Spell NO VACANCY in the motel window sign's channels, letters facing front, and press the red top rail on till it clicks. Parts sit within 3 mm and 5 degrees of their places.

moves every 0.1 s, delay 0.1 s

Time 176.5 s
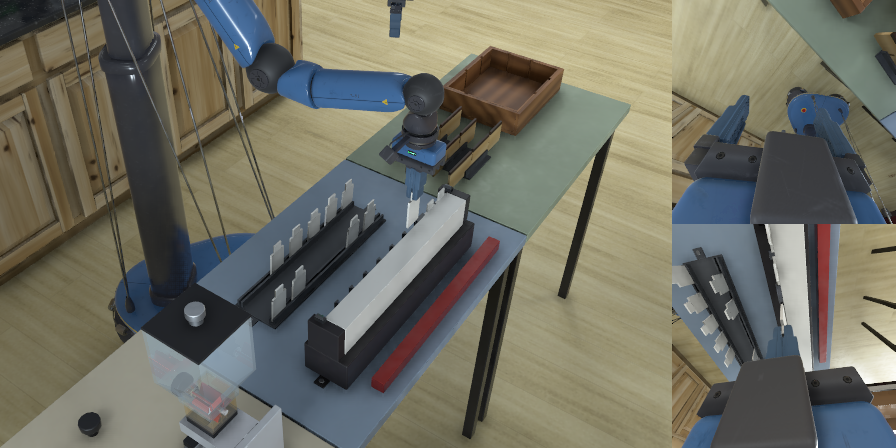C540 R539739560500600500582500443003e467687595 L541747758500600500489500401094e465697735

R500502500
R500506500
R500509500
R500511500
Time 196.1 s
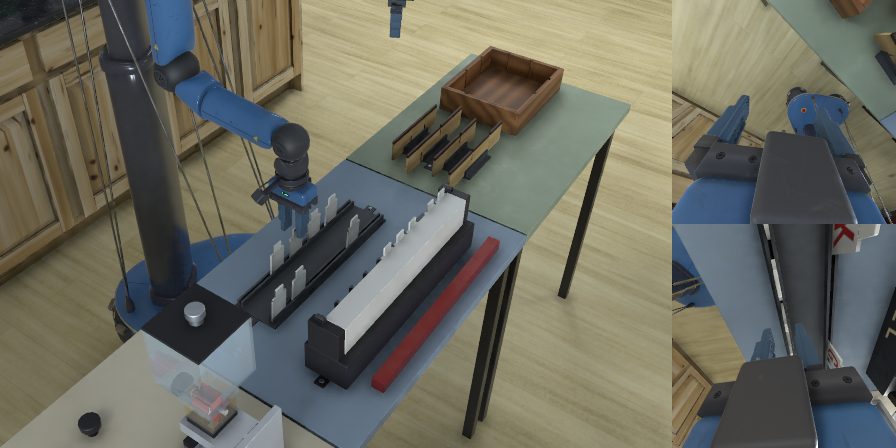C540 R477775573500600500581500442032e415704622 L542748758500600500489500401094e465697735

hold
hold
R500500500500500500468
hold
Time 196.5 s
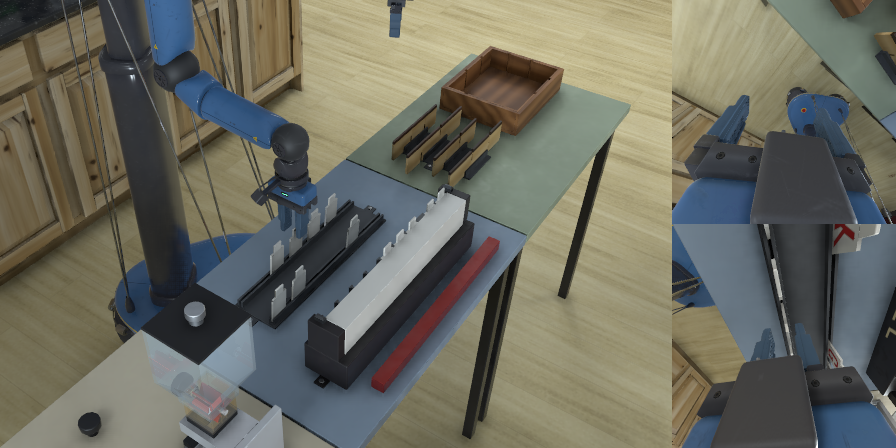C540 R477775573500600500581500442032e415704622 L541747758500600500489500401094e465697735

hold
hold
hold
hold
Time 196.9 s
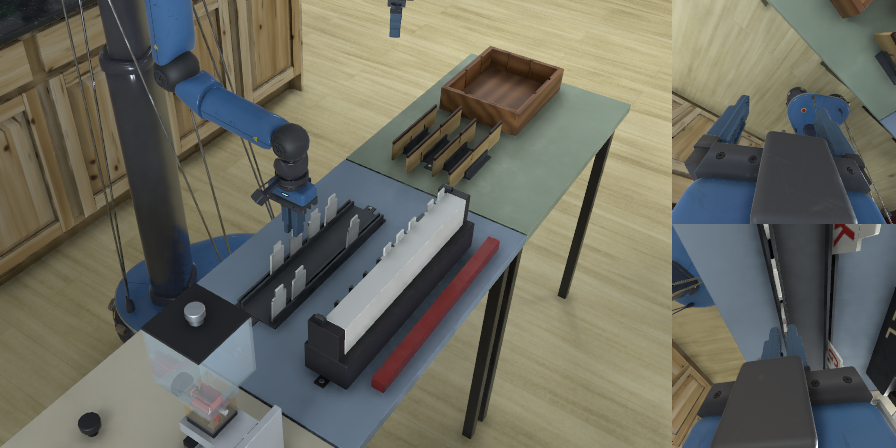C540 R477775573500600500581500442005e415704622 L541747758500600500489500401094e465697735

R500494500
R500485500
R500472500
R500458500
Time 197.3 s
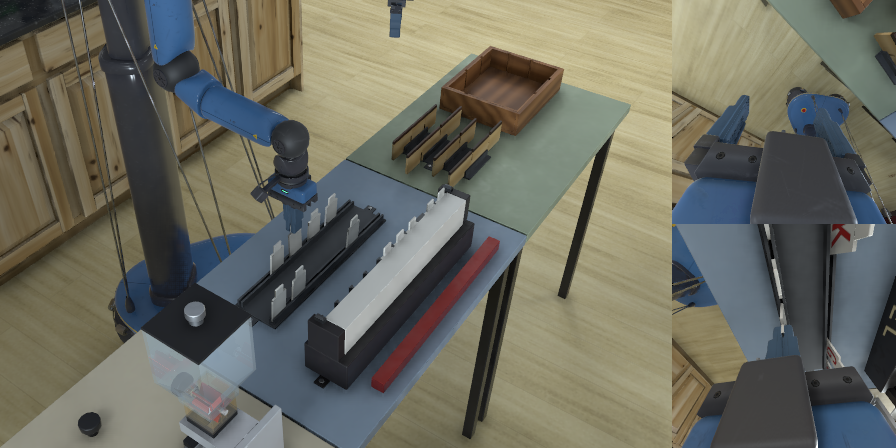C540 R477772573500600500581500442003e414704622 L541747758500600500489500401094e465697735

R500450500
R499447500
R504450495
R513456486
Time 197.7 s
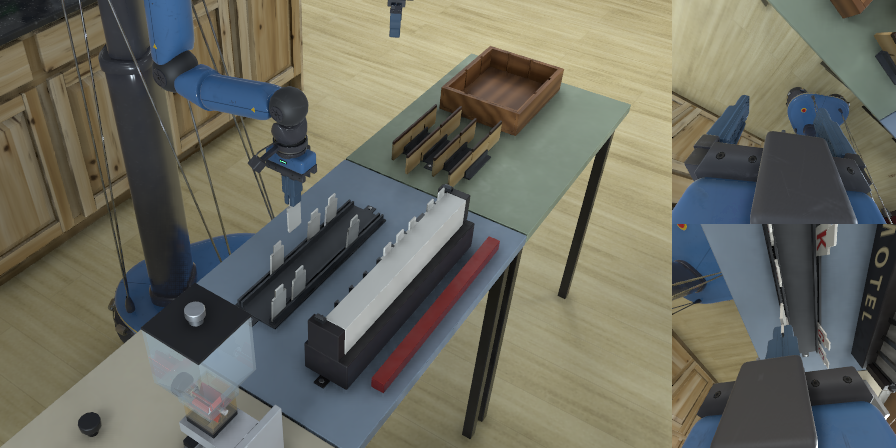C540 R477751573500600499581499442003e414704622 L541747758500600500489500401094e465697735

R524469476
R532485467
R536495462
R537497461
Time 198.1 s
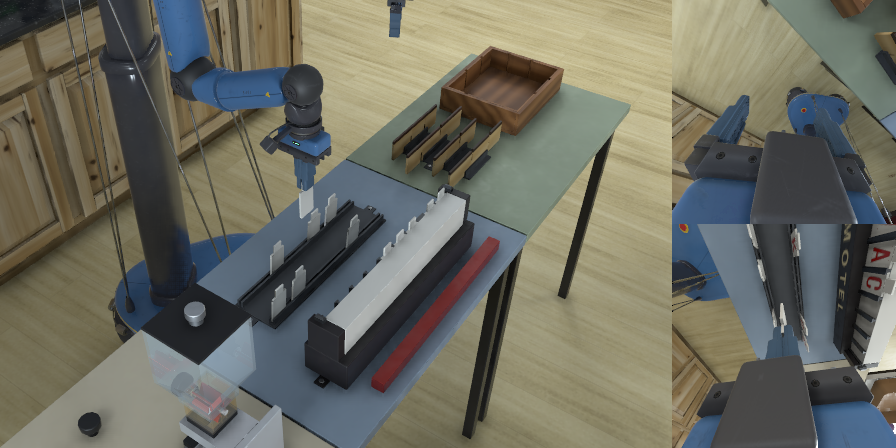C540 R486738564500600500581500442003e427703612 L541747758500600500489500401094e465697735

R537496461
R537495461
R537495462
R537495462
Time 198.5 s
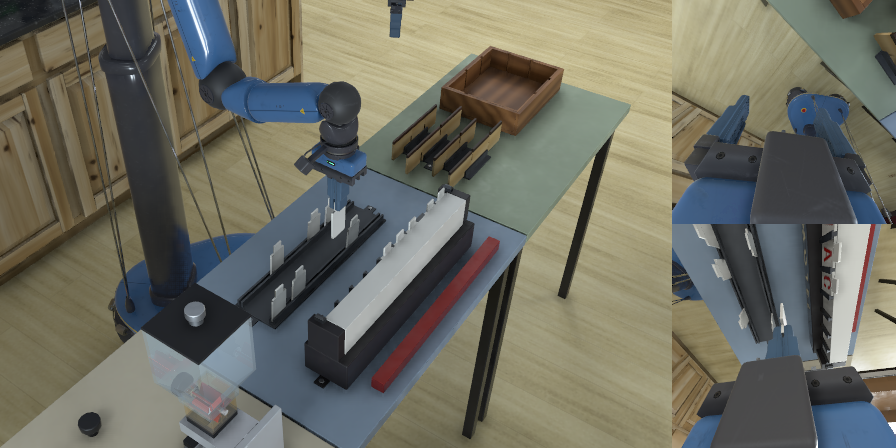C540 R502736546499600500581501442003e444698597 L541747758500600500489500401094e465697735

R532499466
R524507474
R514511485
R505509495
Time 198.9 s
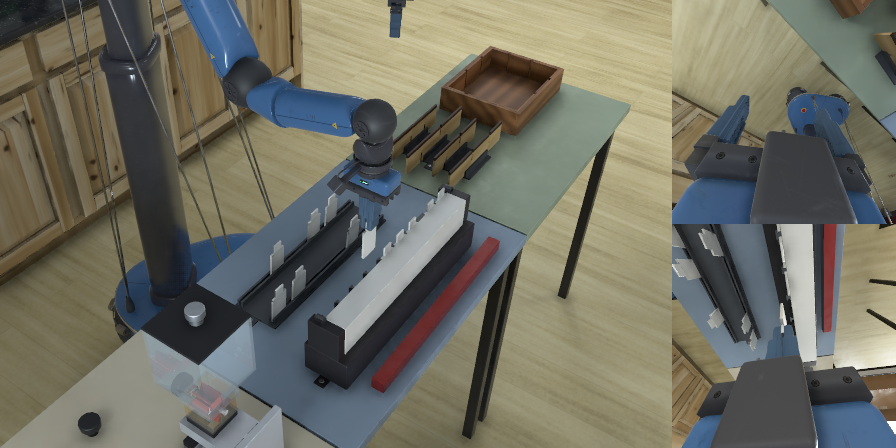C540 R516737532499600500581501442003e457689585 L542748758500600500489500401094e465697735

R500506500
hold
hold
hold
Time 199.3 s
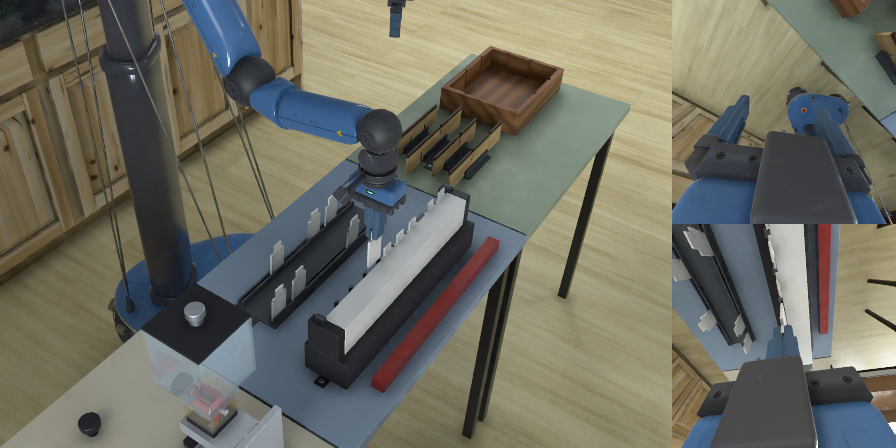C540 R518739531500600500581500442003e458688584 L541747758500600500489500401094e465697735

hold
R500504500
R500508500
R500511500
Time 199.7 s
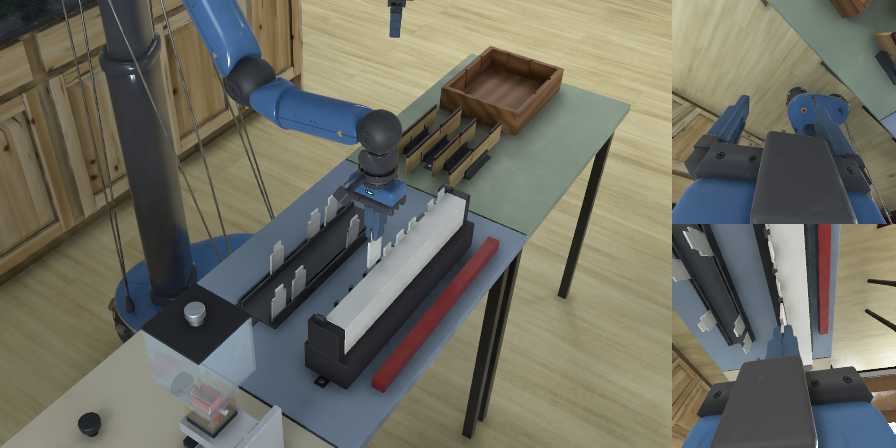C540 R518740531500600500581500442003e458688584 L541747758500600500489500401094e465697735

R500513500
R500521500
R500529500
R500530500
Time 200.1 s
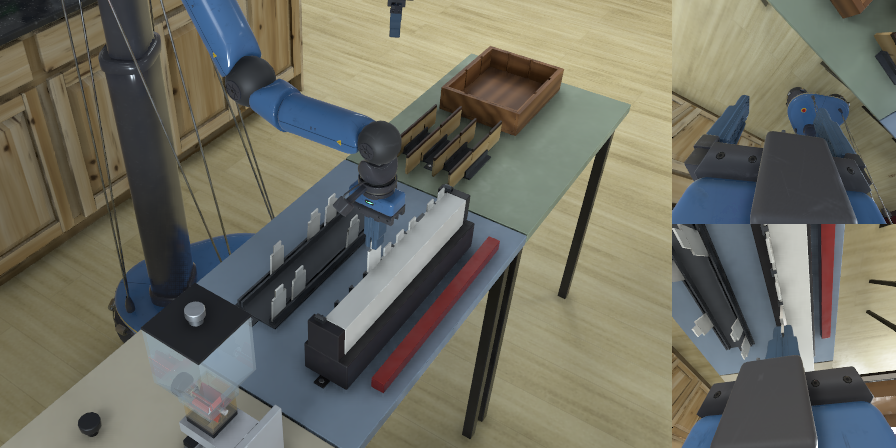C540 R518747531500600500581500442003e458688584 L541747758500600500489500401094e465697735

R500526500
R500517500
R500508500
R500502500
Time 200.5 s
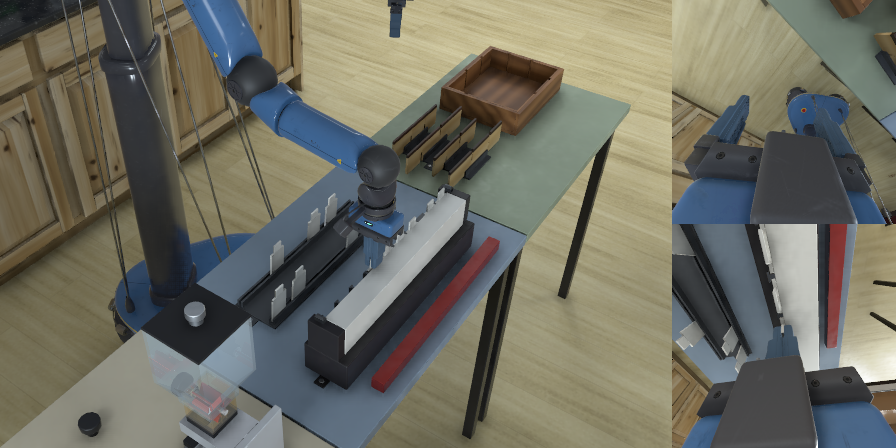C540 R518758531500600500581500442003e459687583 L541747758500600500489500401094e465697735

hold
hold
hold
R500500500501500500529
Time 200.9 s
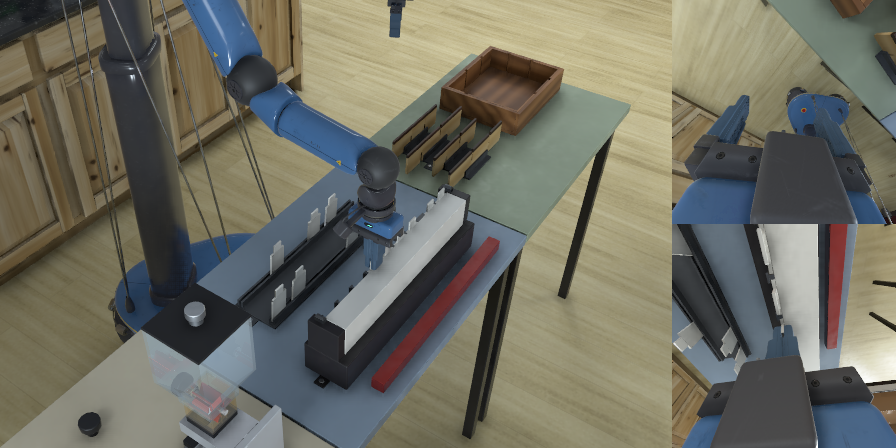C540 R518759531500600500581500442003e459687583 L541747758500600500489500401094e465697735

hold
hold
hold
hold
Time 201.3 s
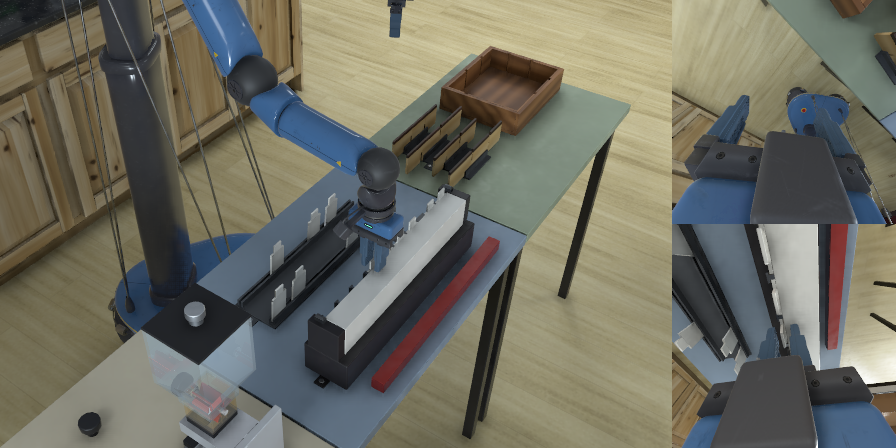C540 R518759531500600501581500442027e459687583 L541747758500600500489500401094e465697735

hold
R500498500
R499490500
R497482501
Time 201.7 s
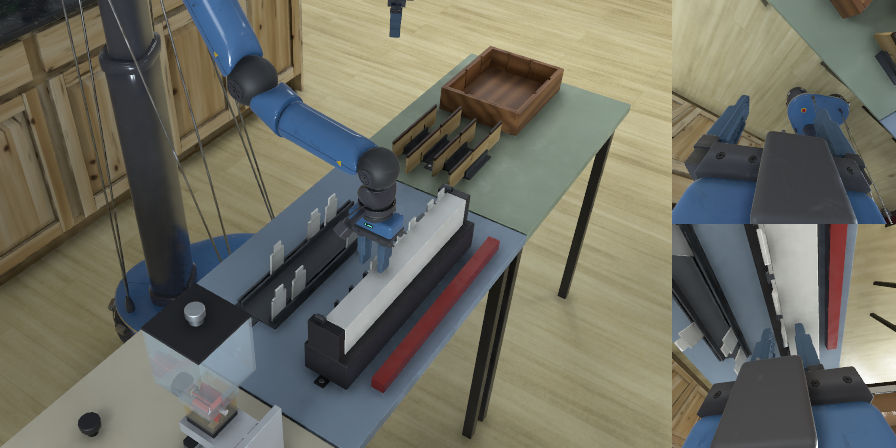C540 R518758531500600501581500442032e459687583 L541747758500600500489500401094e465697735

R487479507
R474482515
R463493522
R457504526
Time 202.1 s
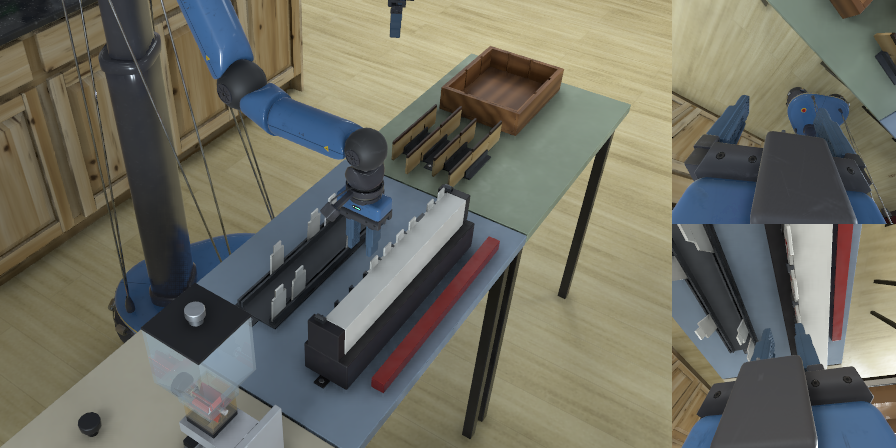C540 R510750535500600500581500442032e453692588 L542748758500600500489500401094e465697735

R454509527
R454509526
R455510526
R456510526
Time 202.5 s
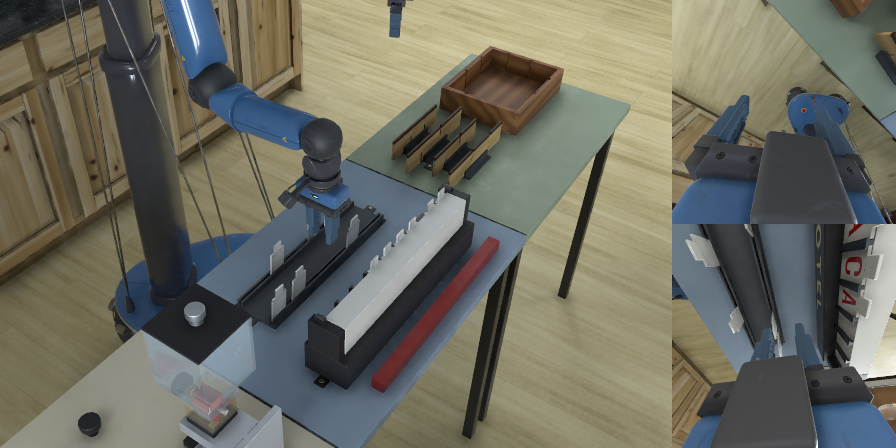C540 R491754546500600500581500442032e437701601 L541747758500600500489500401094e465697735

R456511526
R458513525
R466523520
R476532514
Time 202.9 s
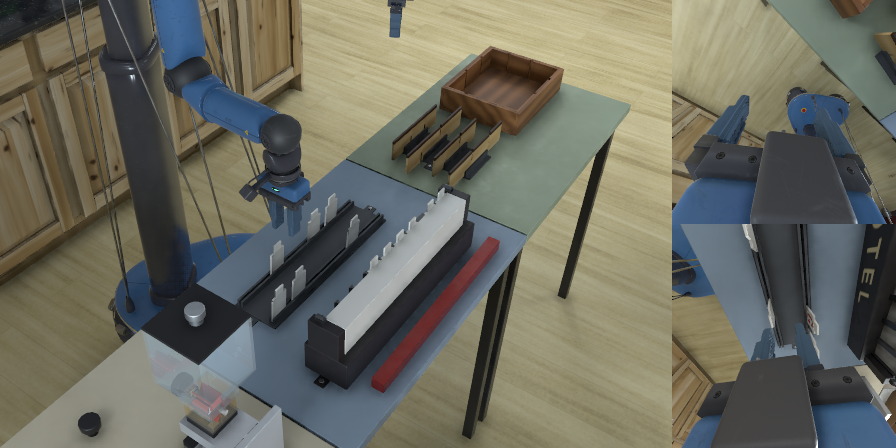C540 R472759557500600500581500442032e421704616 L541747758500600500489500401094e465697735

R487534507
R496531502
R500521500
R501510499
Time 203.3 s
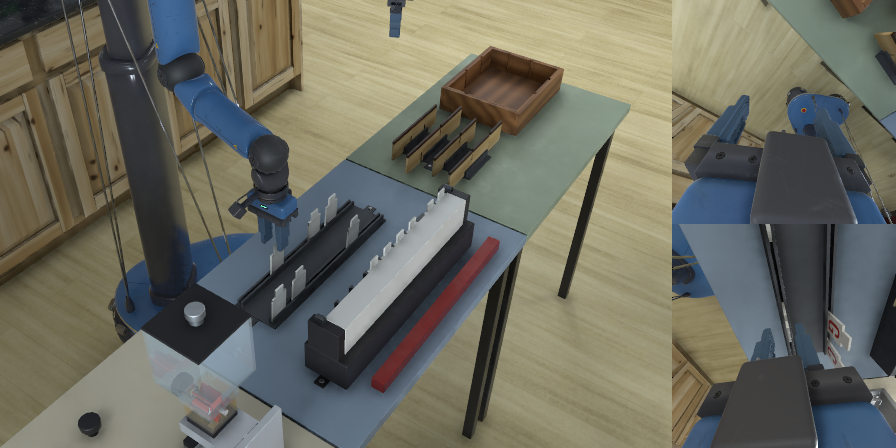C540 R467773560500600501581501442032e417704621 L541747758500600500489500401094e465697735

hold
R500500500
hold
hold
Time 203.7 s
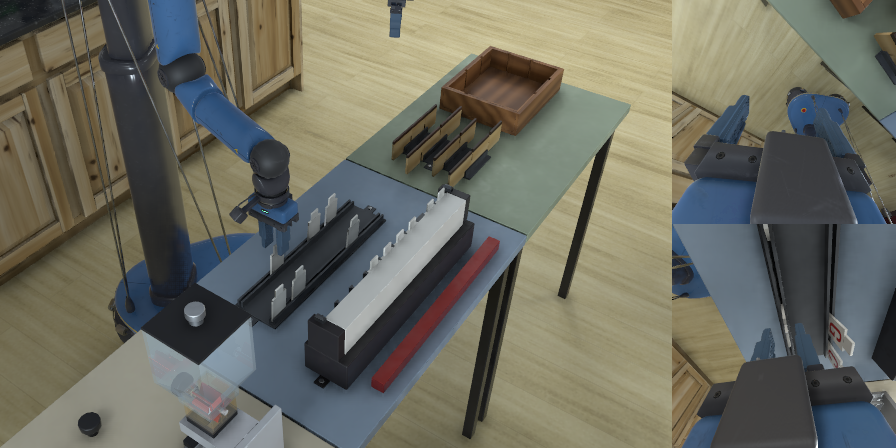C540 R467775560500600501581500442032e418704621 L541747758500600500489500401094e465697735

R500500500500500500468
hold
hold
hold
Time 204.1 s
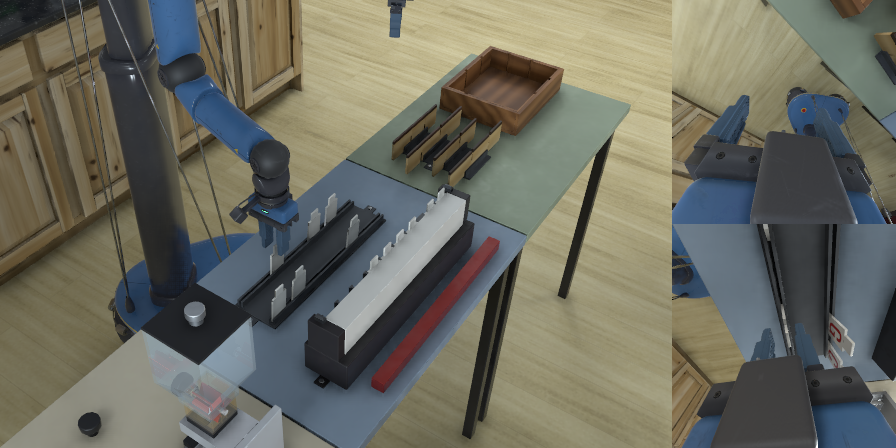C540 R467775560500600501581500442032e417704621 L541747758500600500489500401094e465697735

hold
hold
hold
hold
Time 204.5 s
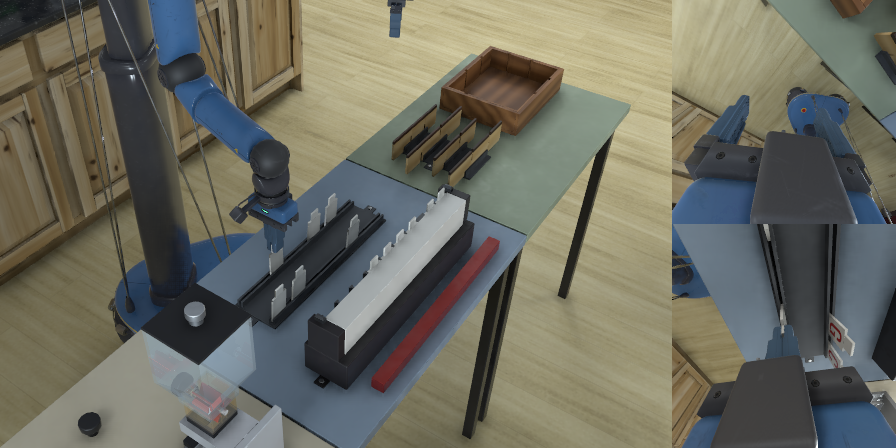C540 R467775560500600501581500442003e417704621 L541747758500600500489500401094e465697735

R500498500
R500490500
R500479500
R499465500
R499453500
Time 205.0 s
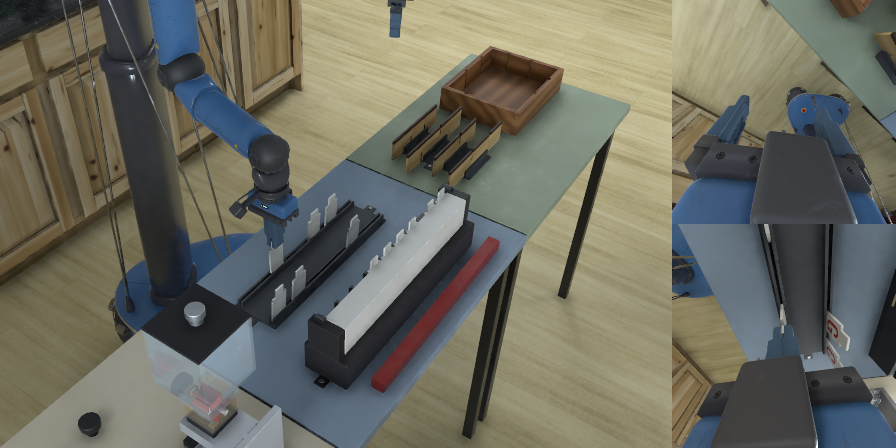C540 R468770560500600500581500442003e417704621 L541747758500600500489500401094e465697735

R500448500
R502448499
R509453492
R518460483
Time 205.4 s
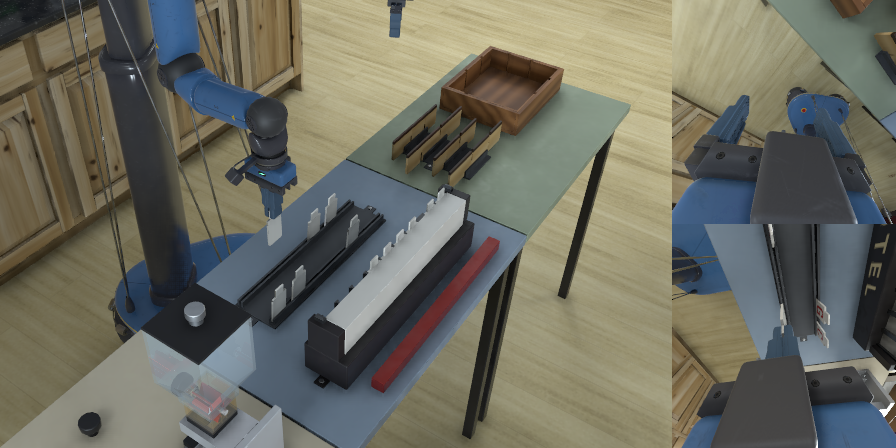C540 R468749560500600500581500442003e418704621 L541747758500600500489500401094e465697735

R529475474
R537490467
R540497464
R540497464
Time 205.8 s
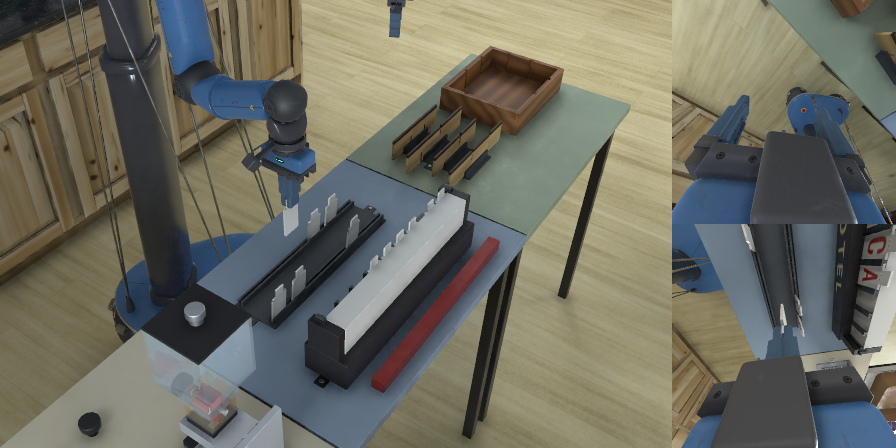C540 R479737550500600501581501442003e430703607 L541747758500600500489500401094e465697735

R540496465499500499500
R540495465
R539495465
R538496466
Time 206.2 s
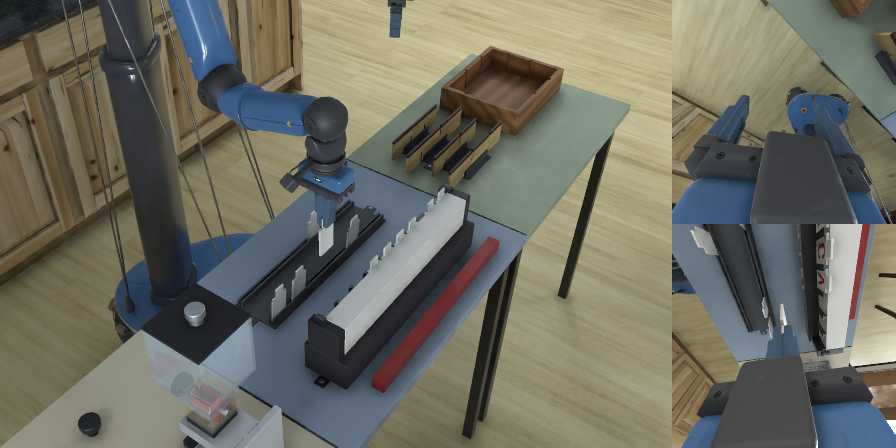C540 R497736534500600501581501442003e445696591 L541747758500600500489500401094e465697735

R530503473
R521511481
R510512491
R502508498
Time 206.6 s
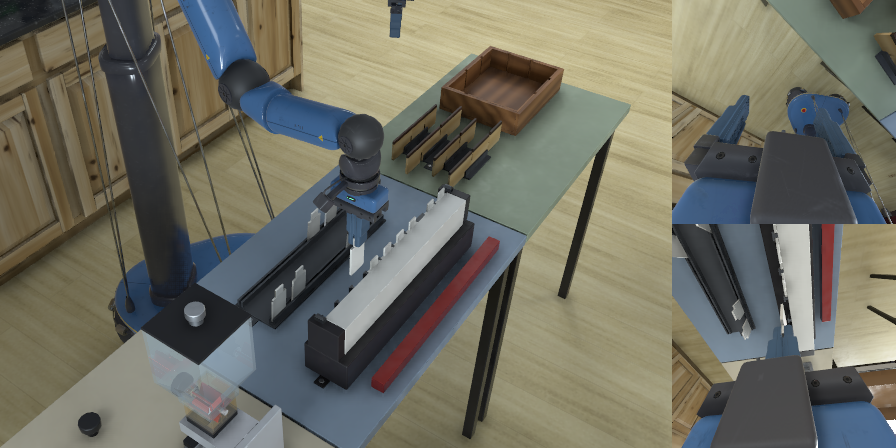C540 R510737522500600501582501442003e456687580 L542748758500600500489500401094e465697735

hold
hold
hold
hold
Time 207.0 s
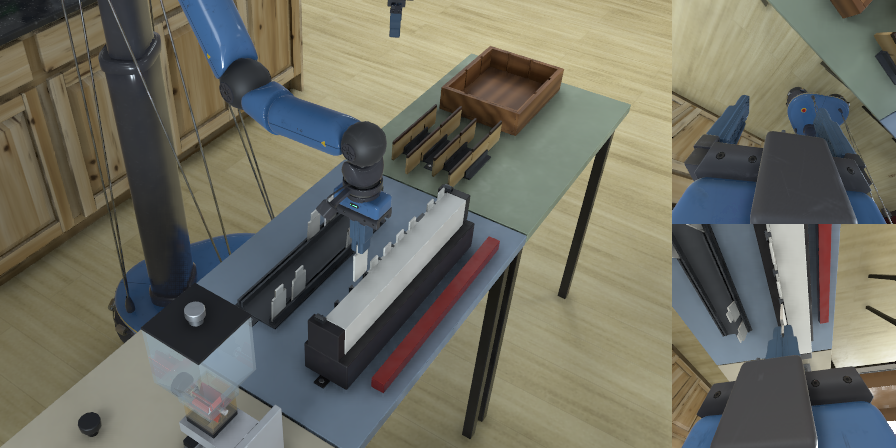C540 R511739521500600500582500442003e456687579 L541747758500600500489500401094e465697735

R501504499
R501508499
R500511500
R499514500
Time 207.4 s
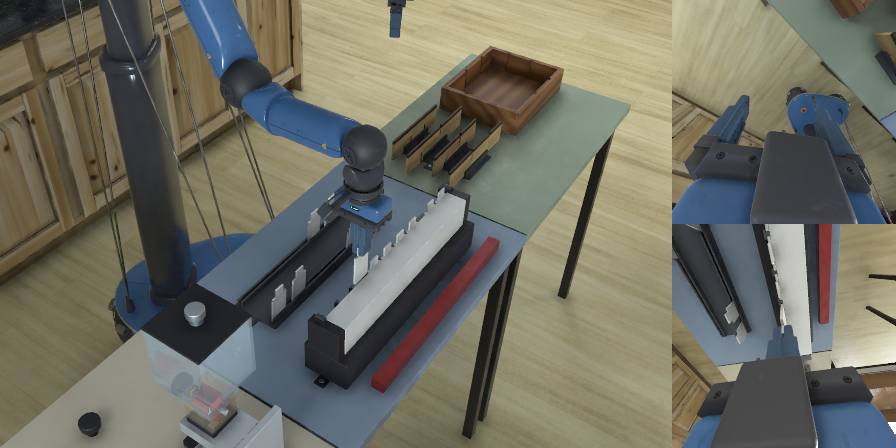C540 R511741521500600500582500442003e456687579 L541747758500600500489500401094e465697735

R499522500
R500529500
R500529500
R500525500
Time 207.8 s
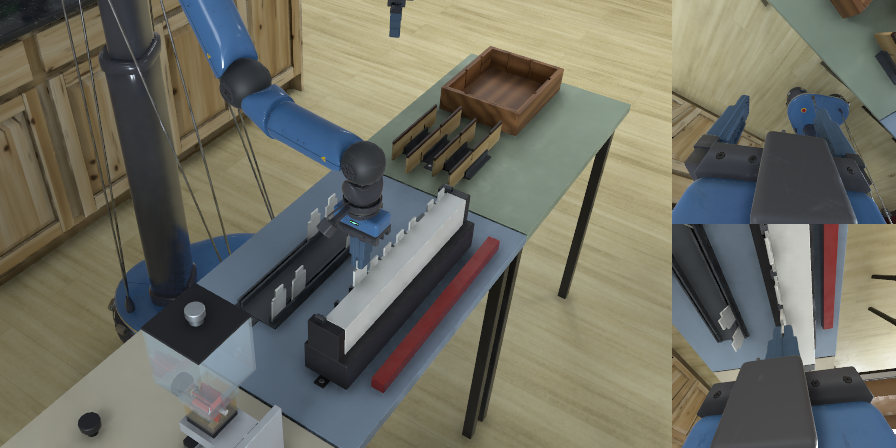C540 R511751521500600500582500442003e456687579 L541747758500600500489500401094e465697735

R500517500
R500509500
hold
hold
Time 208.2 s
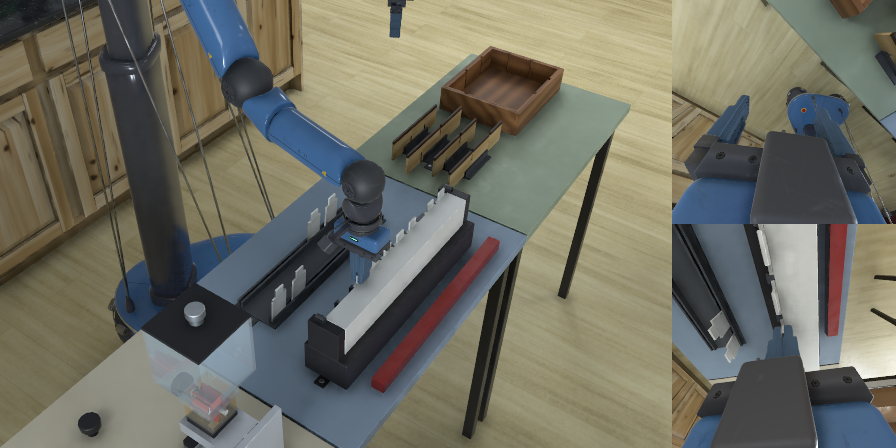C540 R511759521500600500581500442003e457686578 L541747758500600500489500401094e465697735

hold
hold
R500500500500500500529
hold
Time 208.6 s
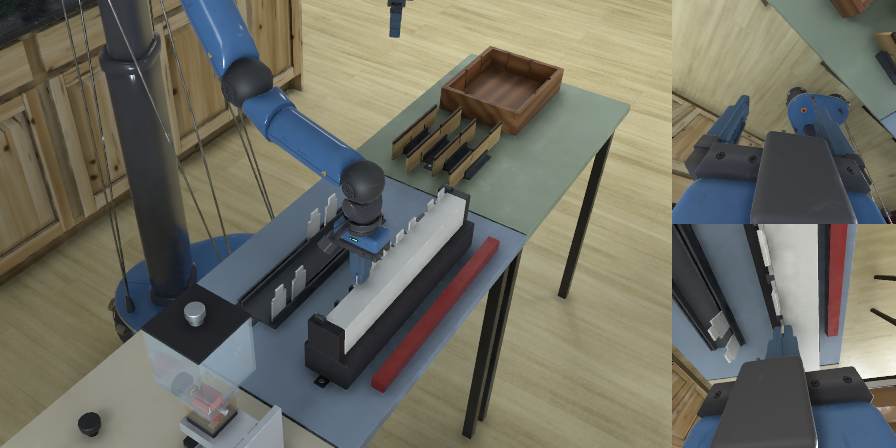C540 R511759521500600500582500442003e457686578 L541747758500600500489500401094e465697735

hold
hold
hold
hold
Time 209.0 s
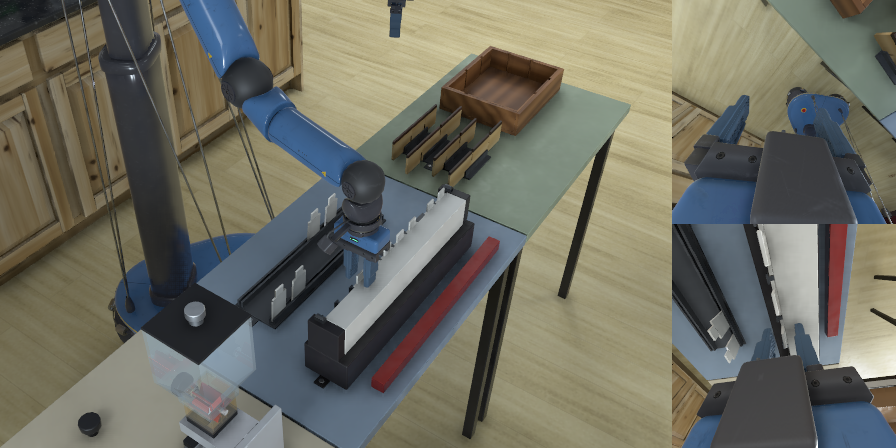C540 R511759521500600500582500442032e457686578 L541747758500600500489500401094e465697735

R499494500
R499484500
R490479502
R473483505
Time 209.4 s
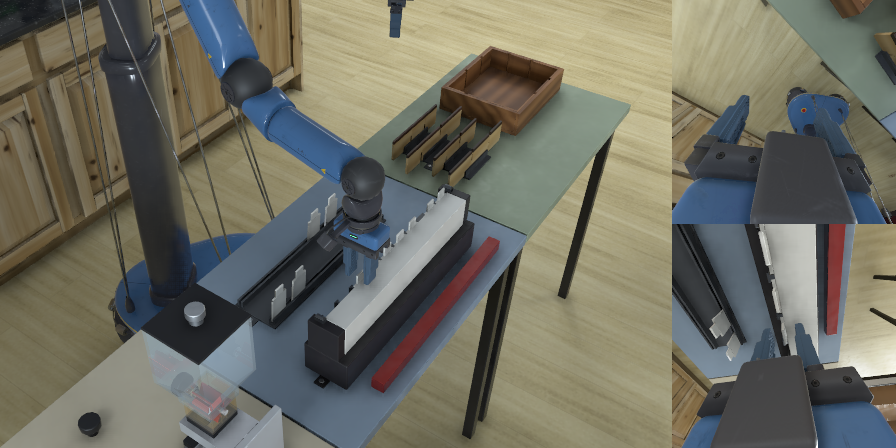C540 R511756521500600500582500442032e457686579 L541747758500600500489500401094e465697735

R457493507
R448504508
R445512509
R445514509
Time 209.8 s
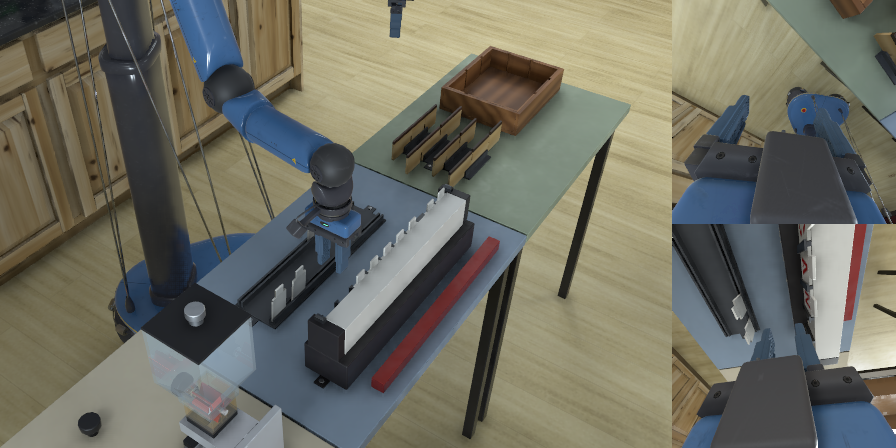C540 R495752524501600500581499442032e445694586 L541748758500600500489500401094e465697735

R451520508
R460529506
R473535504
R487537502
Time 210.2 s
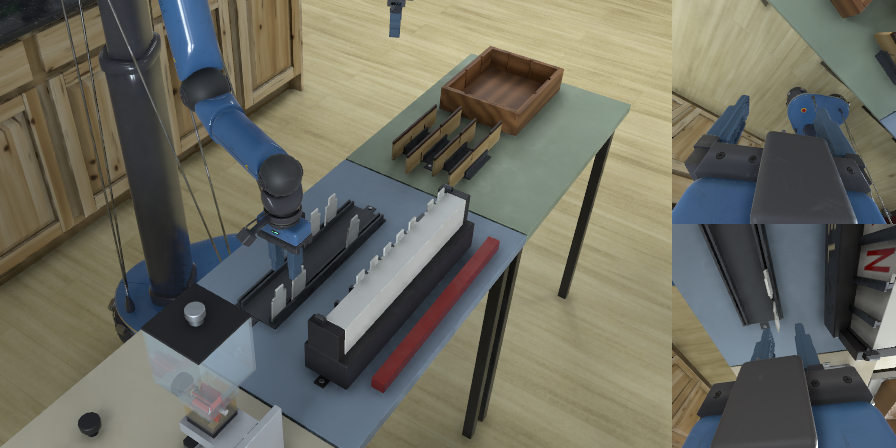C540 R474762527501600500582499442032e433700596 L541747758500600500489500401094e465697735

R496530501
R500517500
R501507499
R500502500
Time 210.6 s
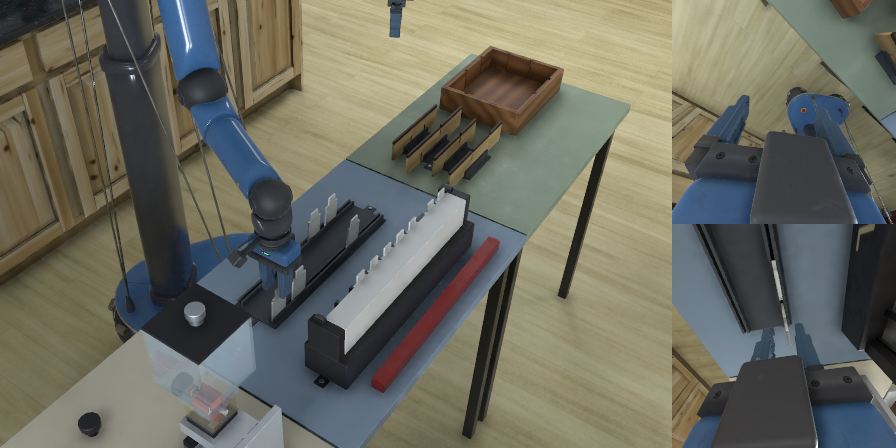C540 R470774528500600500582500442032e432700596 L541747758500600500489500401094e465697735

hold
hold
hold
R500500500500500500468
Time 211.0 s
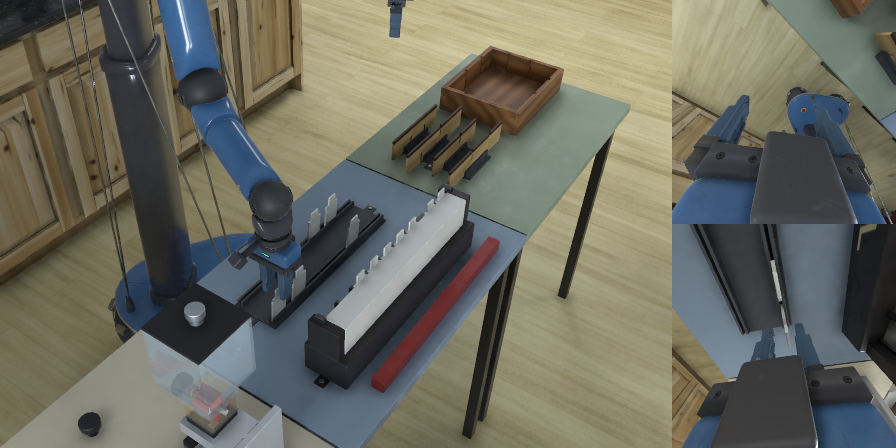C540 R470775528500600500582500442032e432700596 L541747758500600500489500401094e465697735

hold
hold
hold
R500499500
hold
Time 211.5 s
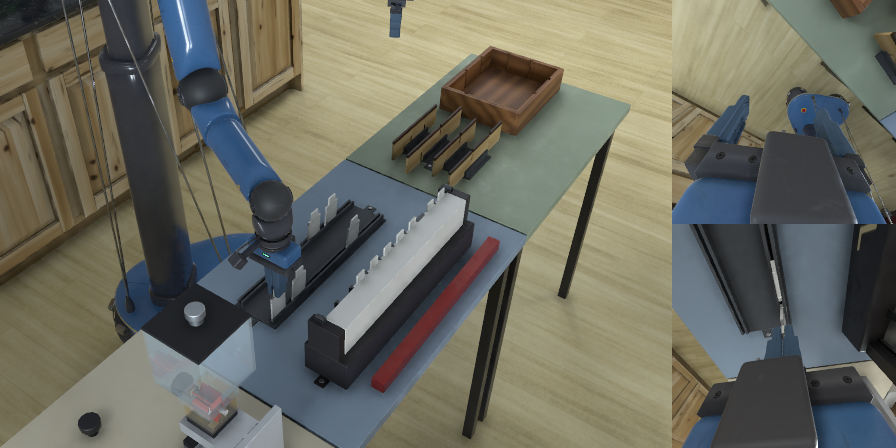C540 R470775528500600500582500442003e432700596 L541747758500600500489500401094e465697735

R500494500
R500485500
R500471500
R500457500
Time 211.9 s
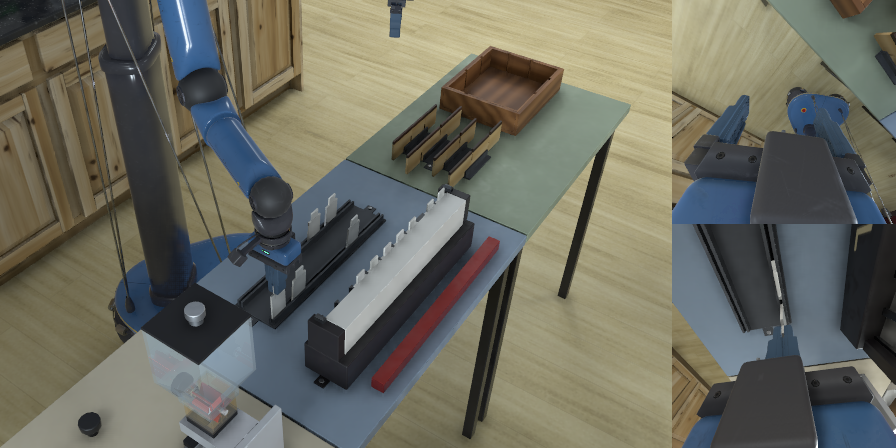C540 R470772528500600500582500442003e432701597 L541747758500600500489500401094e465697735

R500448500
R501446500
R508449496
R520455490
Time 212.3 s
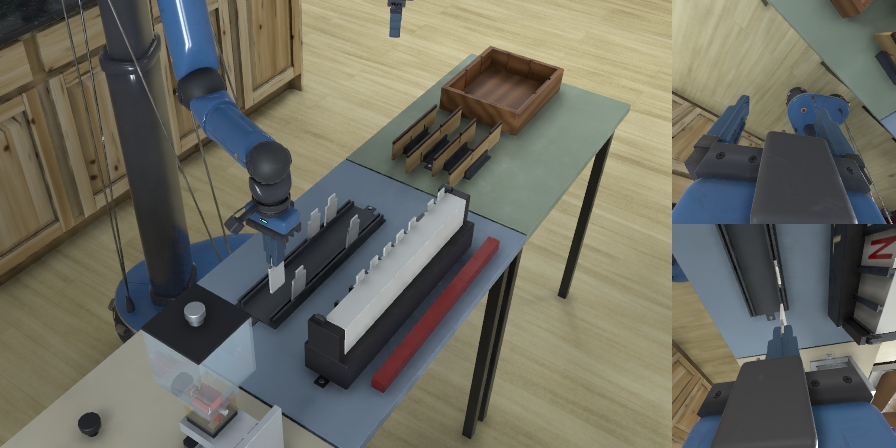C540 R471751527501600500581499442003e431701597 L541747758500600500489500401094e465697735

R533467484
R543482479
R548491477
R549494476
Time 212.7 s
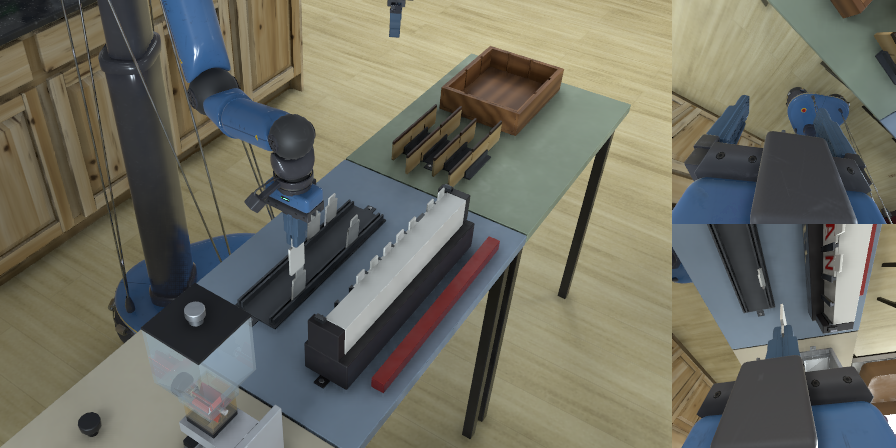C540 R484736521500600500581500442003e441696586 L541747758500600500489500401094e465697735

R543499480
R532507485
R519511491
R507510496
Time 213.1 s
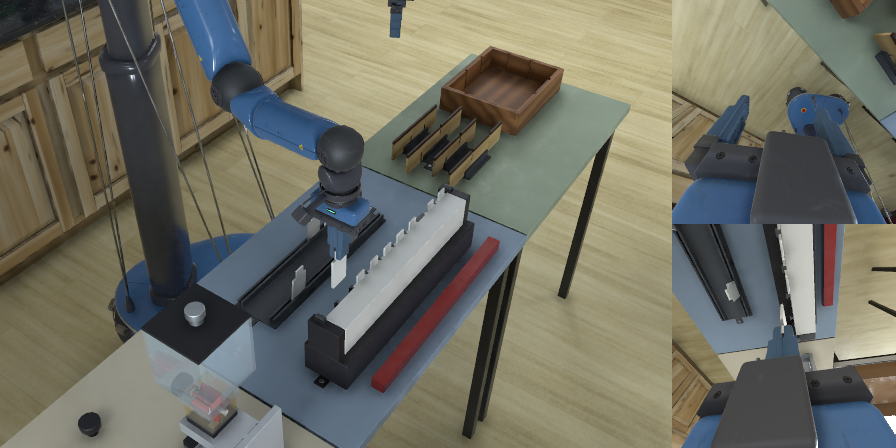C540 R502737513500600501582501442003e453686575 L542748758500600500489500401094e465697735

R501506499
hold
R499501501
hold
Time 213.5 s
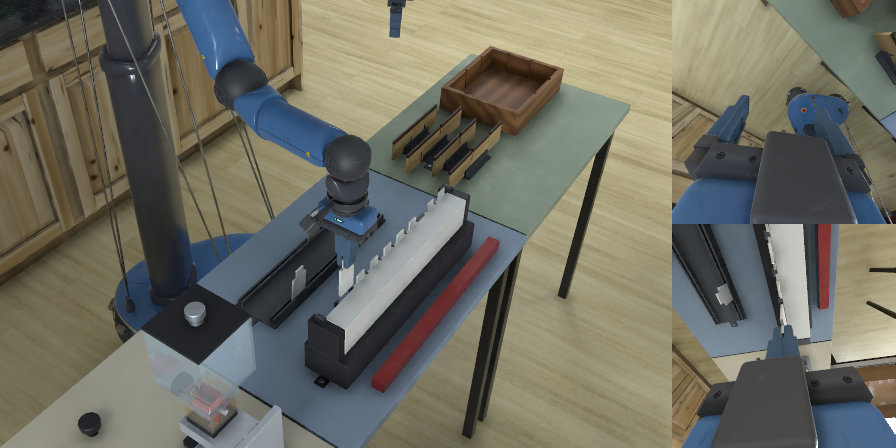C540 R504739511500600500582500442003e455685574 L541747758500600500489500401094e465697735

hold
R500503499
R500508499
R499511499
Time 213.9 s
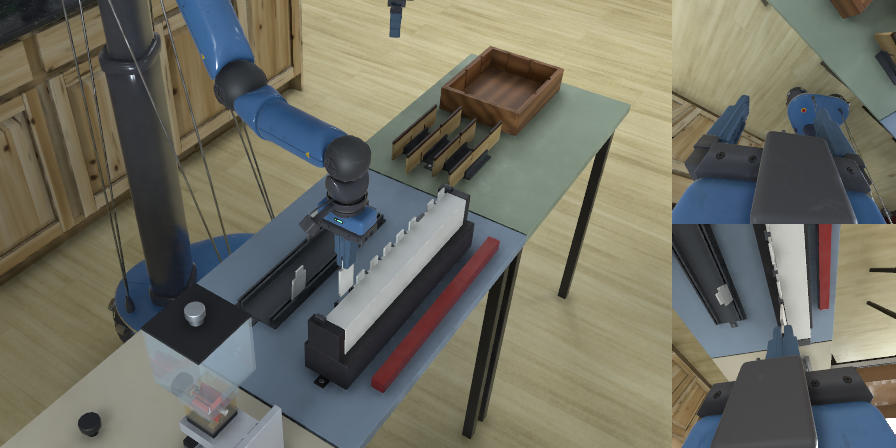C540 R504740512500600500582500442003e454685574 L541747758500600500489500401094e465697735

R499513500
R500521500
R500529500
R500530500
